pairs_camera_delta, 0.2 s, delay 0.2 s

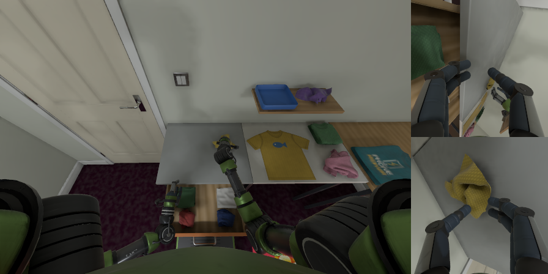R 120 60 919, 8 16 98, -16 98 -14, 30, tips 0 -24 146, 12 23 147, -12 22 147. L -158 280 790, 12 -36 93, -8 -93 -35, 30, tips 0 24 146, 12 -24 147, -12 -23 147. Base. Head 0 55. Camera 1665, 0 -57 -82

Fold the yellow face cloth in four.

R: position x=+21 y=-32 z=+55 rotation rx=-2.3 ry=-3.4 rz=-4.4 grip=+1 thumb thumb_x=+0 thumb_y=+0 thumb_z=+0 index index_x=+0 index_y=+0 index_z=+0 middle middle_x=+0 middle_y=+0 middle_z=+0 | L: position x=+0 y=+0 z=+0 grip=+1 thumb thumb_x=+0 thumb_y=+0 thumb_z=+0 index index_x=+0 index_y=+0 index_z=+0 middle middle_x=+0 middle_y=+0 middle_z=+0 | base forward=+0 left=+0 turn_left=+0.0
